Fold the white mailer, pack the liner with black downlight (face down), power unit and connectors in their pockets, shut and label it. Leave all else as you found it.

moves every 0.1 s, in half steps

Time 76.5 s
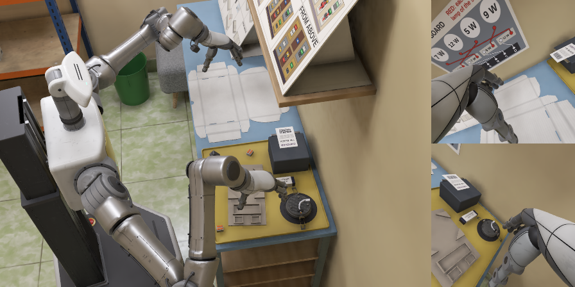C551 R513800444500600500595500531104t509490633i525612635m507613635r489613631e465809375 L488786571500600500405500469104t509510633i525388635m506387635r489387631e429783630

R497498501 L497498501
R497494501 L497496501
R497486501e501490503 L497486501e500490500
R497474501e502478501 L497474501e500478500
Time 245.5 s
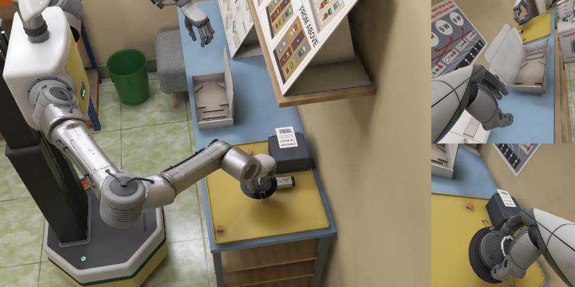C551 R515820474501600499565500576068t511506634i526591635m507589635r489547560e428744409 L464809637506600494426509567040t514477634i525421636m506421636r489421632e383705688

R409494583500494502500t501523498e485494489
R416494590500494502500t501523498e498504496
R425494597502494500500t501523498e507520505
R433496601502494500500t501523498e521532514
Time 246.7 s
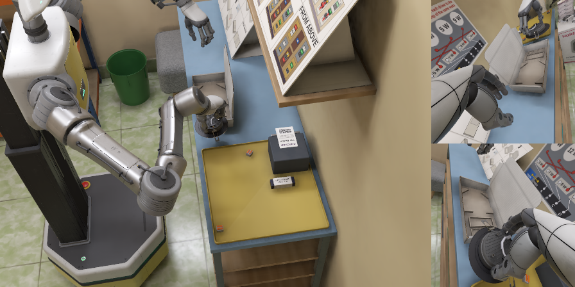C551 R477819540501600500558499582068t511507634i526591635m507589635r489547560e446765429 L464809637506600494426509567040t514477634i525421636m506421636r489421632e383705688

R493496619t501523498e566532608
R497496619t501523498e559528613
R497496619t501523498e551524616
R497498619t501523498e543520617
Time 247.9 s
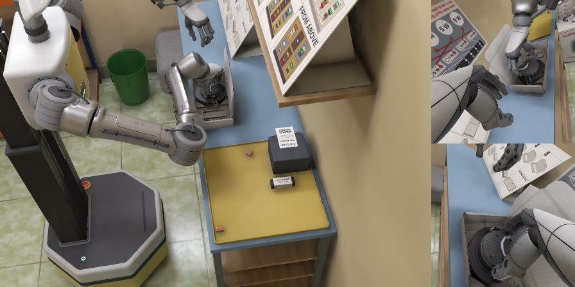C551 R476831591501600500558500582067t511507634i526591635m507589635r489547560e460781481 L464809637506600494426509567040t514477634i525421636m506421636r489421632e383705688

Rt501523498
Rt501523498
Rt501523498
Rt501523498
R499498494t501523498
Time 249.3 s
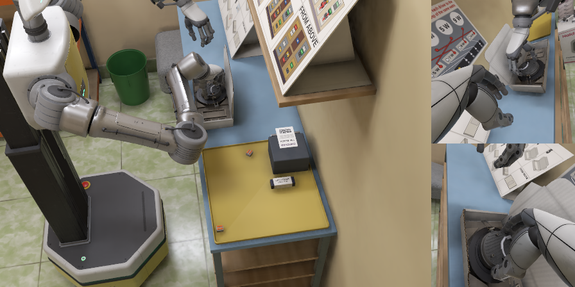C551 R476832591502600496558502582067t511507634i526591635m507589635r489547560e461780482 L464809637506600494426509567040t514477634i525421636m506421636r489421632e383705688

R500508498494500499500t501523498
R498510498t501523498
R498508498t501523498
R496504502t501523498
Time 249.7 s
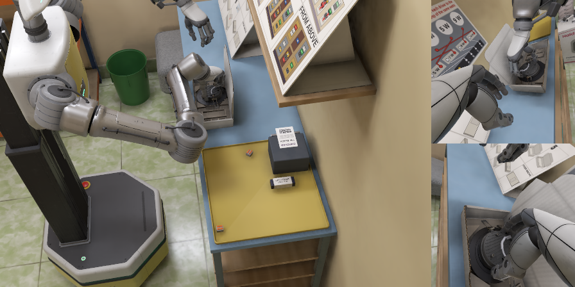C551 R476834590503600494558503582067t511507634i526591635m507589635r489547560e461781483 L464809637506600494426509567040t514477634i525421636m506421636r489421632e383705688

R496500504t501523498
R496498504t501523498
R498498502502500500500t501523498
R500502496506500501500t501523498
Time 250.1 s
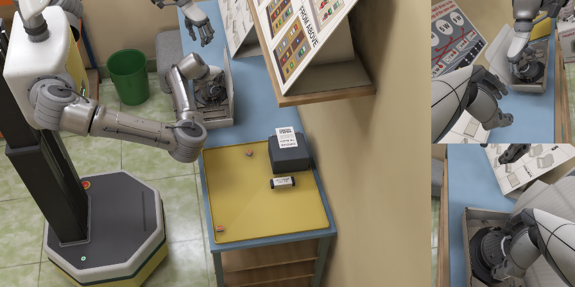C551 R476835592503600495558502582067t511507634i526591635m507589635r489547560e460781484 L464809637506600493426509567040t514477634i525421636m506421636r489421632e383705688

R499504492510500503500t501523498
R499506492510500503500t501523498
R499504494506500501500t501523498
Rt501523498
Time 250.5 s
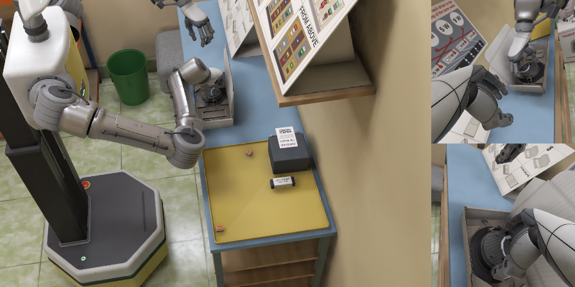C551 R476836591501600501558499582067t511507634i526591635m507589635r489547560e459784480 L464809637506600494426509567040t514477634i525421636m506421636r489421632e383705688

Rt501523498
Rt501523498
Rt501523499
Rt501511500i499494500m500494499
Rt500500499i500499500m500499500
Rt500499500i500501500m500501500
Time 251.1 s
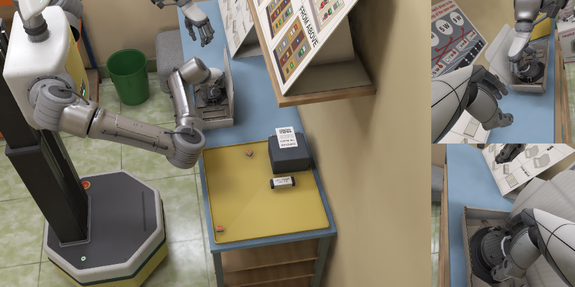C551 R476836591501600500558499582070t511505633i526591635m507590635r489547560e459784480 L464809637506600494426509567040t514477634i525421636m506421636r489421632e383705688

hold
R498500498t500500501i500501500m500501500
Ri500501500m500501500
Rt499496500i500506500m500506500
Ri500506500m500508500r500498505
Rt500498500m500506500r500497507
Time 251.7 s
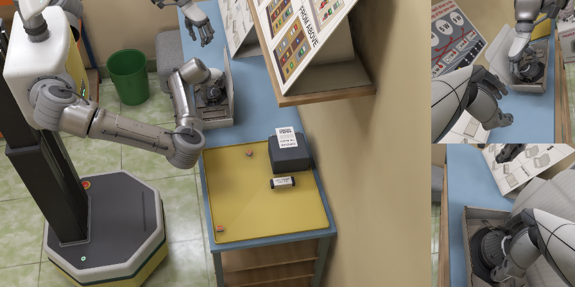C551 R476836591501600501558499582080t511501634i526597635m507596635r489546562e459784480 L464809637506600494426509567040t514477634i525421636m506421636r489421632e383705688

Rt500501500r500497507
R496498496t500502500r500499506
R493496493t500502500i499500500
R493478491
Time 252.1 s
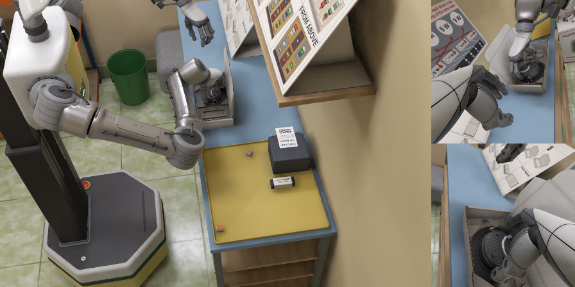C551 R476836590501600501558499582080t511502634i526599635m507599635r489543570e459784480 L464809637506600494426509567040t514477634i525421636m506421636r489421632e383705688

R493446491t500501500r500500501
R491430469500502500500
R487436429500506500500e506460435
R486454393500510500500t500499500i500501500m500501500e493468402
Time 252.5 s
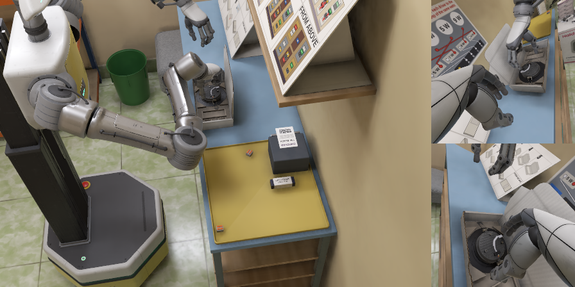C551 R474825583501600501559499581080t511503634i525599635m507599635r489543571e461778473 L464810638506600493426509567040t514477634i525421636m506421636r489421632e383705688

R488468375500510502500
R492480368500512502500i500501500
R498486370498514502500m500501500
R504490369498518502500t500499500i500501500m500501500e452470388
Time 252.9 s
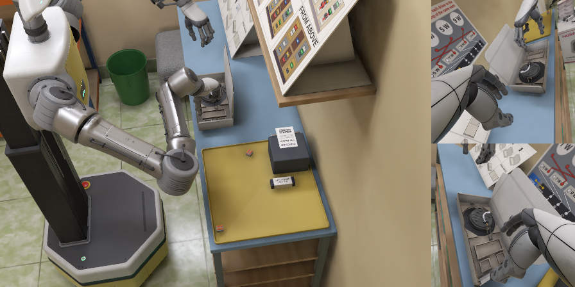C551 R474819557501600502566498575081t511502634i525600635m507600635r489543571e455774448 L464809637506600494426509567040t514477634i525421636m506421636r489421632e383705688

R510494369498518502500m500501500
R518496370498522500500t500499500i500502500m500501500
R524496371498524500500t500499500i500501500m500501500
R537496374498528500500t500499500i500501500m500502500
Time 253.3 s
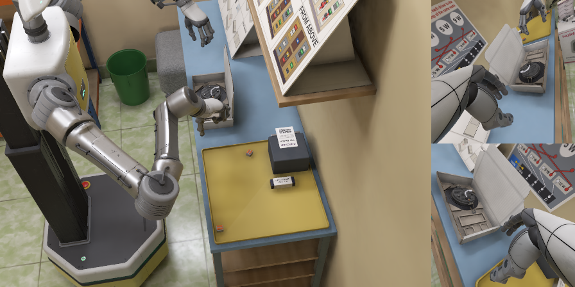C551 R478818530501600501577499564084t511501634i525601635m507601635r489543571e442768426 L464809637506600493426509567040t514477634i525421636m506421636r489421632e383705688

R547496379498532502500t500499500i500501500m500501500e446454433
R558496384498536502500t500499500m500501500
R566496389500538500500t500499500i500501500
R575496395500540500500t500499500i500501500m500501500
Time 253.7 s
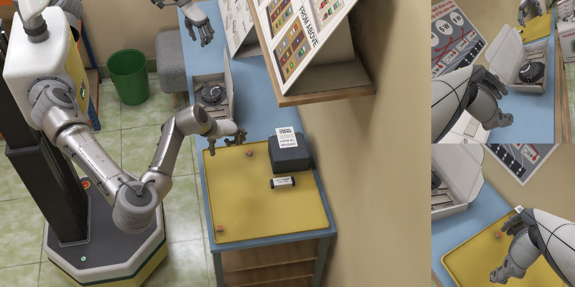C551 R491818506500600501590500543086t510500634i525602635m507602635r489543571e432759413 L464809637506600494426509567040t514477634i525421636m506421636r489421632e383705688

R581496398498542500500t500499500
R588498408498538500500t500499500i500501500m500502500
R599502421498532498500t500499500i500501500m500501500
R607506442498524498500t500499500i500501500m500501500e535504527
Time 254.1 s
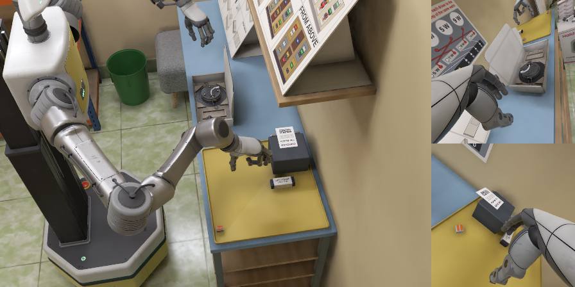C551 R510818488499600501598501517089t510499634i525603635m507604635r489543571e431757412 L464809637506600494426509567040t514477634i525421636m506421636r489421632e383705688

R611512466i500501500
R605512484498504498500t500499500m500501500
R586510494
R556504499
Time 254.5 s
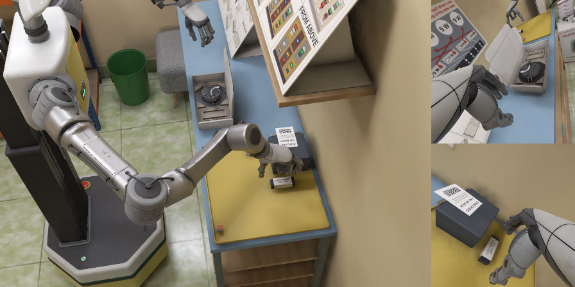C551 R532820483498600500599502511091t510497634i526604635m507604635r489543571e440759421 L465809637506600494426509567040t514477634i525421636m506421636r489421632e383705688

R524502502500500496500
hold
hold
hold
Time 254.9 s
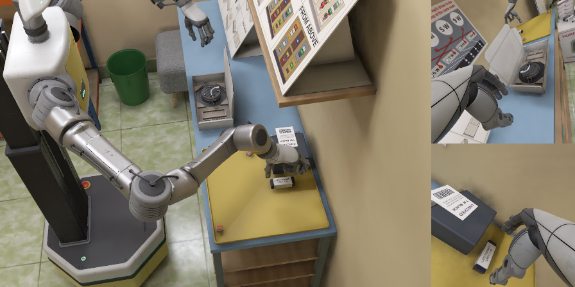C551 R535821483500600500599500511091t510497634i526604635m507604635r489543571e441760422 L464809637506600494426509567040t514477634i525421636m506421636r489421632e383705688

hold
hold
R498498504
hold
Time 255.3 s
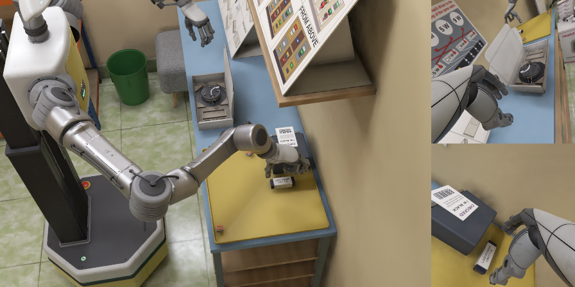C551 R535821483500600500599500511091t510497634i526604635m507604635r489543571e441761423 L464809637506600494426509567040t514477634i525421636m506421636r489421632e383705688

hold
hold
Ri500501500
Rt500498500i498502500m499488499
Rt499496500i494505500m498461485
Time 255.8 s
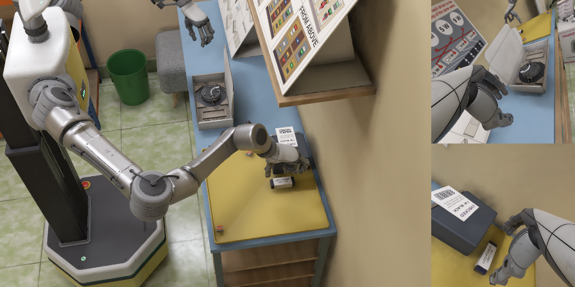C551 R535821484500600500599500511091t510497634i525606635m507602635r489543571e442761423 L464809637506600494426509567040t514477634i525421636m506421636r489421632e383705688

Rt499494499i493506499m499447459
Rt499495500i493505499m501461452
Rm501483467
hold
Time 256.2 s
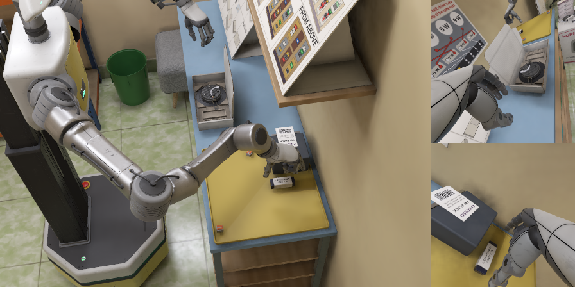C551 R535821483500600500599500511074t509490633i516613634m506547585r489543571e442761423 L464809637506600494426509567040t514477634i525421636m506421636r489421632e383705688

Rm500499494
hold
hold
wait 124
R496508500t500502501i500497501
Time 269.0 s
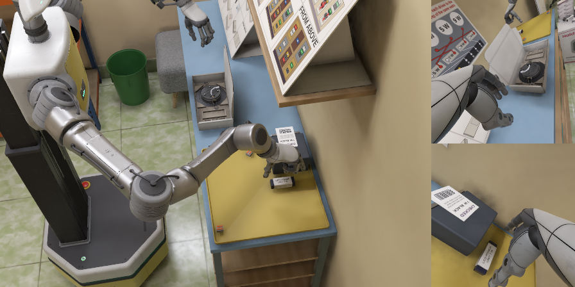C551 R535821483500600500599500511074t509490633i516613634m506547581r489543571e442761423 L464809637506600494426509567040t514477634i525421636m506421636r489421632e383705688

R494520501t501504501i500494502
R492532501500502500500
R494538501t500508502i500492502m500500498r500500499
R494544501t500499500i500498500m500500499r500500501
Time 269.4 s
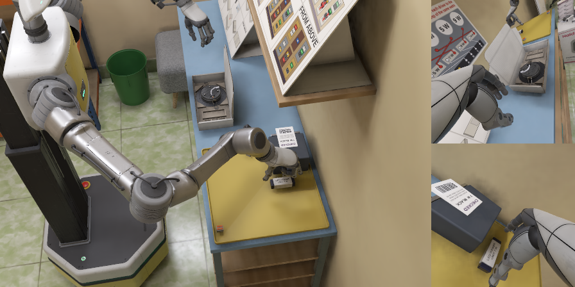C551 R534827484500600500599500511065t509495634i516606636m506547580r489543571e441764423 L464809637506600494426509567040t514477634i525421636m506421636r489421632e383705688

R496544502t500500499i500499499r500500501
R496538500t500499499m500500501
R498526500t500502499
R496514500t500502500i500497500r500500499
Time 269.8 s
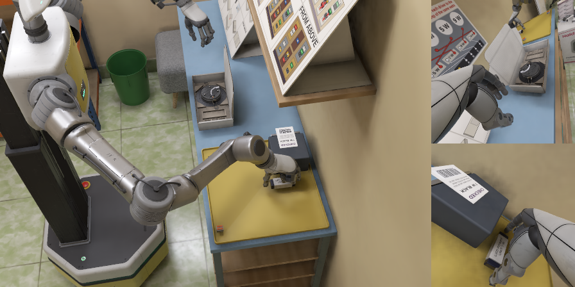C551 R534835484500600500599500511064t510496634i516604635m506547580r489543572e441769425 L464809637506600494426509567040t514477634i525421636m506421636r489421632e383705688

Rt500508501i500491501m500500498r500500497
Rt500501500i500501500m501500500r500500499
Rr500500501
Rt500499499i500499499m500500501
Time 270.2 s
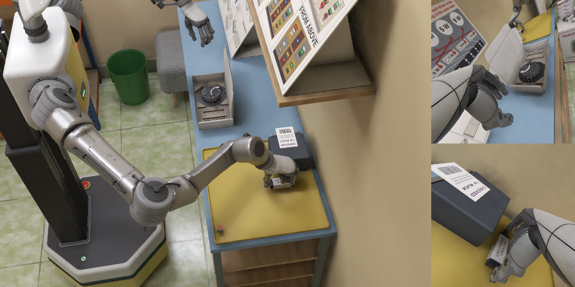C551 R534836484500600500599500511060t510499634i516603636m507547580r489543571e440770425 L464809637506600494426509567040t514477634i525421636m506421636r489421632e383705688

Rt501504500i500492500
Rt501508500i500489500
Rt502510500i500495500
Rt500501500i500499500
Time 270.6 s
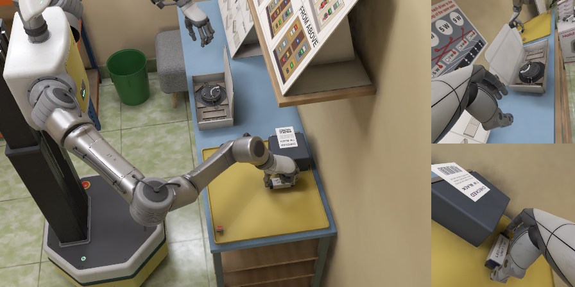C551 R534836484500600500599500511052t511503634i516596635m507547580r489544572e440770425 L464809637506600494426509567040t514477634i525421636m506421636r489421632e383705688

Rt500505501i501493501m500500499r500500499
Rt500510501i501486501m500500496r500500497
Rt500515501i501484500
Rt500515500m500500497r500500497
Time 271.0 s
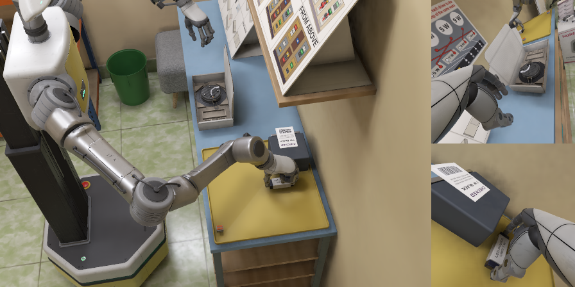C551 R534836484500600500599500511052t511503634i517594636m507547578r489544570e440770425 L464809637506600494426509567040t514477634i525421636m506421636r489421632e383705688

Rt500515500m500500497r500500497
Rt500515500m500500497r500500497
Rt500515500m500500497r500500497
R498496500t500515500m500500497r500501497
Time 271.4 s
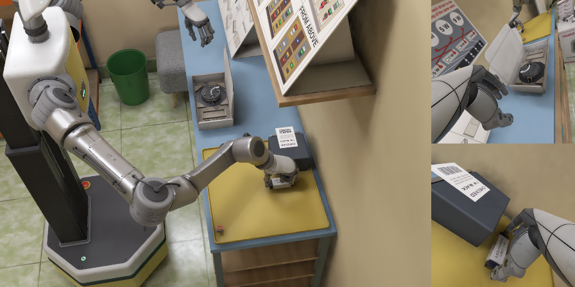C551 R534836484500600500599500511051t511503634i517594636m507547573r489544565e440770425 L464809637506600494426509567040t514477634i525421636m506421636r489421632e383705688

R498488500t500515500m500500497r500501497e506490503
R500480498t500515500m500500497r500501497e506484501
R498474498t500515500m500500497
R498474500t500515500m500501498r500501498
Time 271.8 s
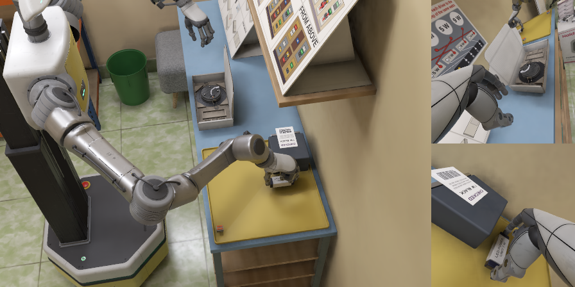C551 R534834484500600500599500511051t511503634i517594636m507547570r489545562e441767424 L464809637506600494426509567040t514477634i525421636m506421636r489421632e383705688

R498472500t500515500m500501498
R498476498t500515500m500501499r500502499
Rt500515500
R498496500t500515500
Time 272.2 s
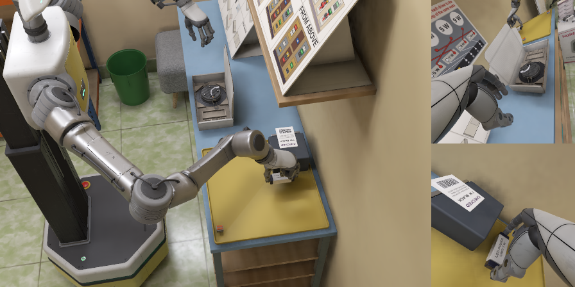C551 R534829484500600500599500511052t511503634i517594636m507548568r489547560e441765423 L464809637506600494426509567040t514477634i525421636m506421636r489421632e383705688

Rt500515500
Rt500515500
R484494497t501515500
R455486494t501515500
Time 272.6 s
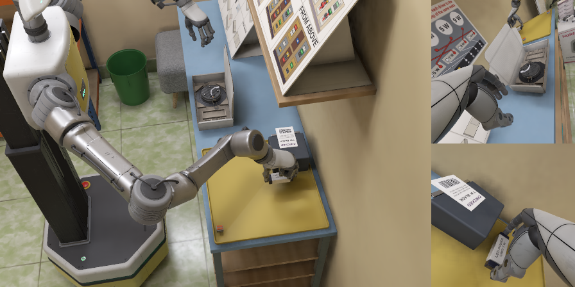C551 R532828484500600500599500511052t511503634i517594636m507548568r489547560e440765423 L465809637506600494426509567040t514477634i525421636m506421636r489421632e383705688

R425480493t501515500
R401474495502500500500t501515500
R393476512t501515500e456478458
R393480538502500502500t501515500
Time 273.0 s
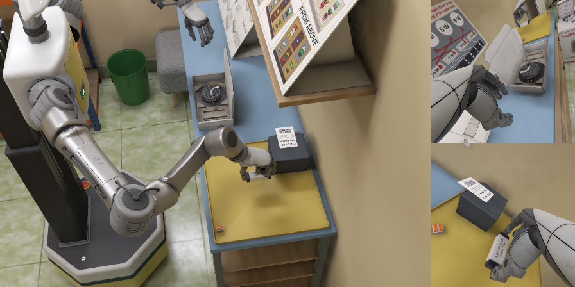C551 R512824484501600501599499510052t511503634i517594636m507548568r489547560e431761413 L464809637506600494426509567040t514477634i525421636m506421636r489421632e383705688

R404486565502500502500t501515500
R413490582t501515500
R420492594502500502500t501515500
R425494597t501515500e538534539
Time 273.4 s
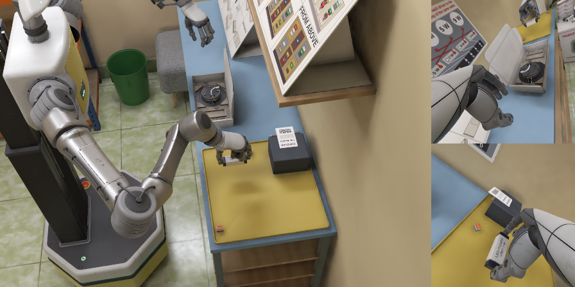C551 R494822501501600503600499510052t511503634i517594636m507548568r489547560e431765414 L464809637506600494426509567040t514477634i525421636m506421636r489421632e383705688

R431494601502500502500t501515500
R439492604t501515500
R450494611t501515500
R462496614500500502500t501515500e567544598
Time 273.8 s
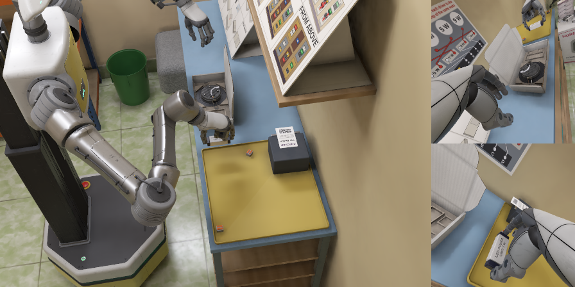C551 R483821520501600504600499510052t511503634i517594636m507548568r489547560e441775427 L464809637506600494426509567040t514477634i525421636m506421636r489421632e383705688

R475496617t501515500e566536608
R485496620t501515500e563530617
R489496622t501515500e555526621
R493498619e545522622
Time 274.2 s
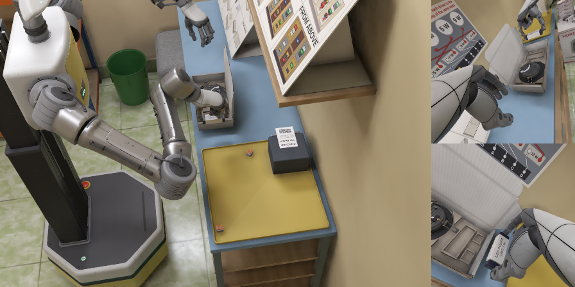C551 R478820548500600503600500509052t511503634i517594636m507548568r489547560e453782452 L464809637506600494426509567040t514477634i525421636m506421636r489421632e383705688

R496508609e532518612
R498524593e519520593
R500538564e506522562
R503546530
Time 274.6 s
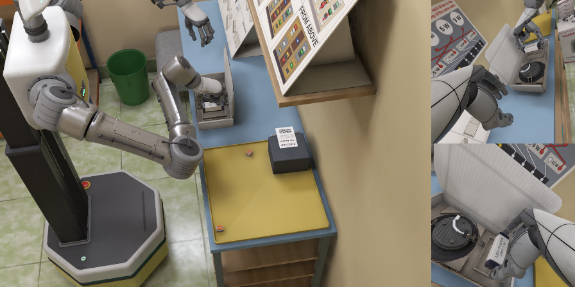C551 R478825565499600503600500509052t511503634i517594636m507548568r489547560e457786472 L464810638506600494426509567040t514477634i525421636m506421636r489421632e383705688

R503538508
R502520498
hold
hold
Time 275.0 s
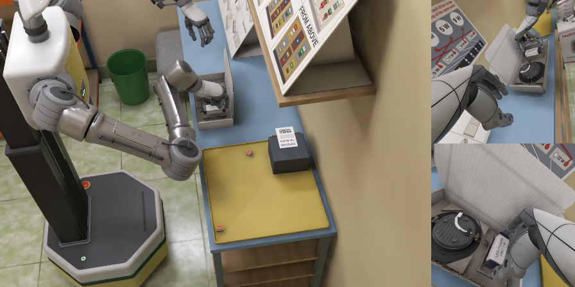C551 R479830566500600503600500510052t511503634i517594636m507548568r489547560e456788473 L464809637506600494426509567040t514477634i525421636m506421636r489421632e383705688

hold
hold
R498498496
R497496494
hold
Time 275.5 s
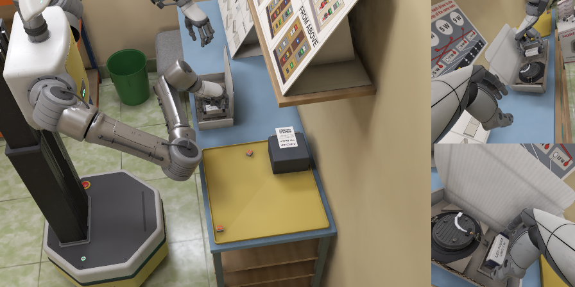C551 R479830566500600504600500510052t511503634i517594636m507548568r489547560e456788472 L464809637506600494426509567040t514477634i525421636m506421636r489421632e383705688

hold
hold
R500502496512500497500
R500504496521500492500
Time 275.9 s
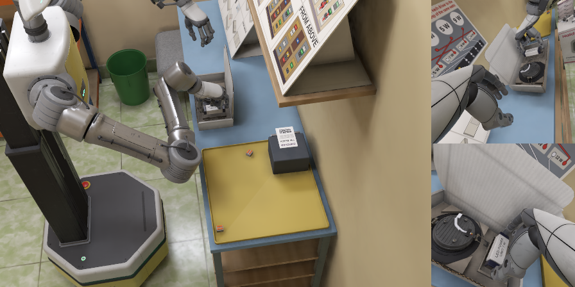C551 R479831566501600509600498510052t511503634i517594636m507548568r489547560e455789471 L464810638506600493426509567040t514477634i525421636m506421636r489421632e383705688

R499506494527500491500
R498508496525500492500
R498510496516500495500
R498510498508500497500
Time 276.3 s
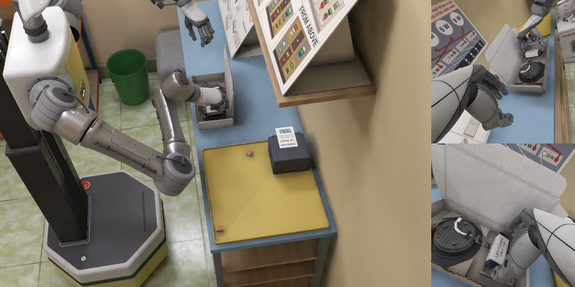C551 R479832566505597522599493509052t511503634i517594636m507548568r489547560e450795464 L464809637506600494426509567040t514477634i525421636m506421636r489421632e383705688

R496506496
R491504491
R489500487
R491500489498500500500e503492494
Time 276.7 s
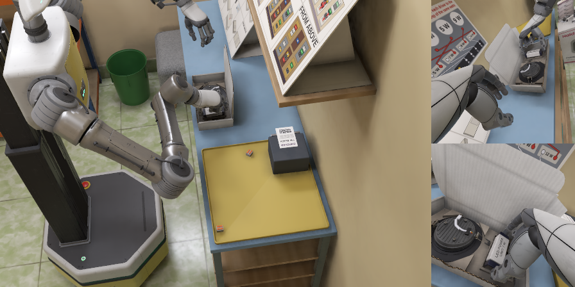C551 R478833565506597523599492509052t511503634i517594636m507548568r489547560e449796462 L464809637506600494426509567040t514477634i525421636m506421636r489421632e383705688

R496504496488500503500
R501508506477500508500
R503508510475500510500
R503504508479500508500
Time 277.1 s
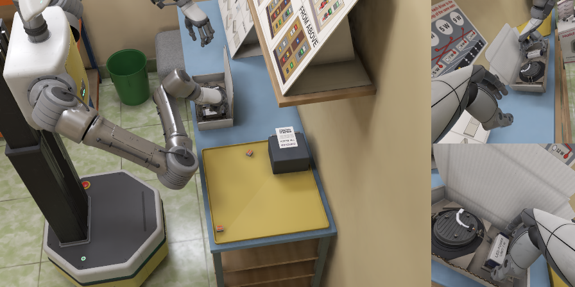C551 R478835565501599511600498509052t511504634i517594636m507548568r489547560e453793468 L464809637506600494426509567040t514477634i525421636m506421636r489421632e383705688

hold
R498498498496500500500
R500498498498500500500
hold
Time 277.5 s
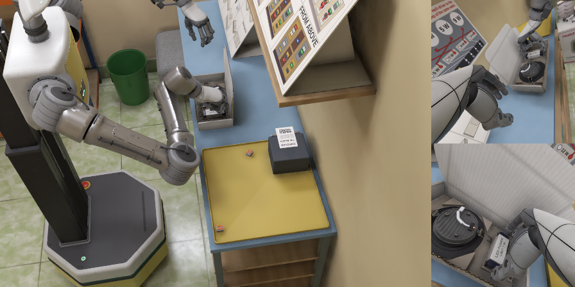C551 R478836565500600505600500510052t511504634i517594636m507548568r489547560e454791471 L464809637506600494426509567040t514477634i525421636m506421636r489421632e383705688

hold
R498498498
hold
Rt501507501i500493500
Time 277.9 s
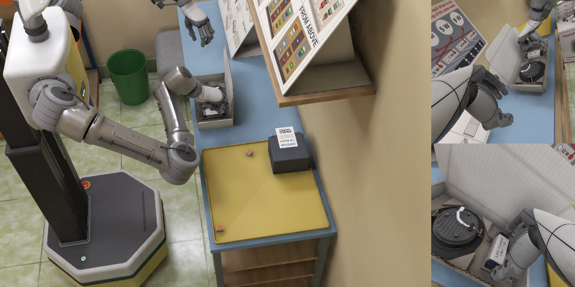C551 R478836565500600505600500510052t511503634i517594636m507548568r489547560e454791471 L464809637506600494426509567040t514477634i525421636m506421636r489421632e383705688

Rt500499500i500499500
Ri500501500
hold
Rt500500501i500501500
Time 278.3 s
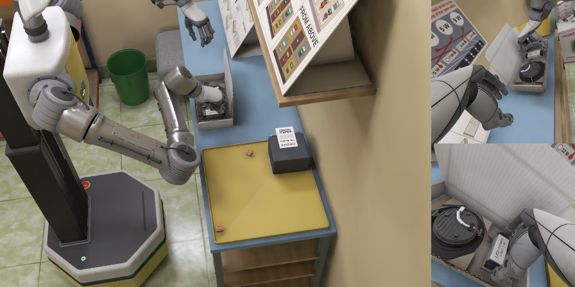C551 R478836565500600505600500510055t510501634i517596636m507548568r489547560e454791471 L464809637506600494426509567040t514477634i525421636m506421636r489421632e383705688

Rt500499500i500501500
R498498498t500499500i500502500
R496496498
R494480499i500502500m500499504r500499503
R494452499t500501500i500502500m500499506r500497507
R494436482500494500500t500503500i499498500m500499512r500497510e514466481
